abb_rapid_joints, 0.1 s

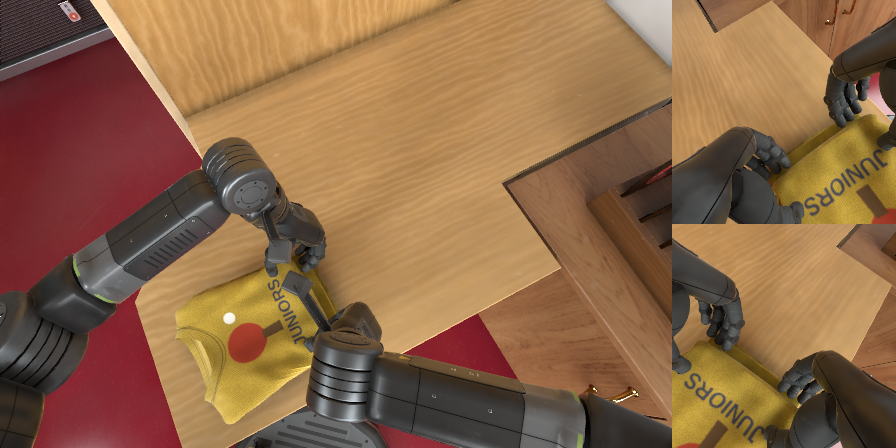R joints 87 22 -103 109 64 -75 139, 406 14 887, -18 48 -86, 70 -56 -45, 40, tips 15 20 124, 21 76 125, 4 76 125, -12 75 121, -27 78 109. L joints 66 21 -63 70 77 -90 -7, 494 93 887, -46 22 -86, -48 75 45, 41, tips 15 -20 124, 21 -75 125, 4 -76 125, -12 -75 122, -28 -78 109. Torso joints 314. Base. Camera 361 -37 1532, 32 11 -94, 22 -97 -3
T_ROB_R: MoveAbsJ [87.1,21.6,-102.7,109.0,64.4,-75.5,139.4], vmax, fine, tool0;
T_ROB_R: g_MoveTo 40.2;
T_ROB_R: Set_thumb [15.1,20.4,124.1];
T_ROB_R: Set_index [20.7,75.5,125.1];
T_ROB_R: Set_middle [3.9,75.6,125.0];
T_ROB_R: Set_ring [-12.2,75.3,121.4];
T_ROB_R: Set_little [-27.5,78.1,109.2];
T_ROB_L: MoveAbsJ [66.4,21.0,-62.6,70.0,76.7,-89.8,-6.6], vmax, fine, tool0;
T_ROB_L: g_MoveTo 40.8;
T_ROB_L: Set_thumb [15.3,-19.6,124.2];
T_ROB_L: Set_index [20.9,-75.0,125.2];
T_ROB_L: Set_middle [4.1,-75.9,125.1];
T_ROB_L: Set_ring [-12.4,-75.2,121.8];
T_ROB_L: Set_little [-27.5,-77.5,109.5];
Set_torso [314.0];
Set_base [0.0,0.0,0.0];

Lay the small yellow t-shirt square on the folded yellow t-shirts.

T_ROB_R: MoveAbsJ [87.8,19.2,-104.6,110.0,60.4,-78.5,141.8], vmax, fine, tool0;
T_ROB_R: g_MoveTo 26.9;
T_ROB_R: Set_thumb [15.6,26.8,123.1];
T_ROB_R: Set_index [20.7,71.1,124.6];
T_ROB_R: Set_middle [3.9,73.0,124.5];
T_ROB_R: Set_ring [-12.3,74.5,121.4];
T_ROB_R: Set_little [-27.5,76.2,109.6];
T_ROB_L: MoveAbsJ [64.0,24.1,-60.8,74.7,76.8,-86.1,-8.0], vmax, fine, tool0;
T_ROB_L: g_MoveTo 24.6;
T_ROB_L: Set_thumb [15.7,-28.0,122.7];
T_ROB_L: Set_index [20.9,-70.7,124.7];
T_ROB_L: Set_middle [4.1,-73.4,124.6];
T_ROB_L: Set_ring [-12.5,-74.5,121.7];
T_ROB_L: Set_little [-27.5,-76.4,109.4];
Set_base [0.1,-0.1,0.0];
